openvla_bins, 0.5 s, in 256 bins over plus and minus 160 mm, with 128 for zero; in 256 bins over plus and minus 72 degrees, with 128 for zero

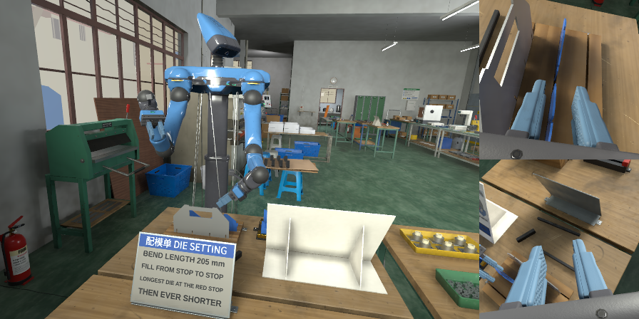R -334 -100 1100, 38 78 -50, -85 8 -51, 32. L -83 194 1225, -78 57 26, 17 -21 96, 32. Base. Camera 1484, 4 -97 -22

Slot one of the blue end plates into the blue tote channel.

127 143 131 128 128 128 86 127 143 131 128 128 128 86 128 128 128
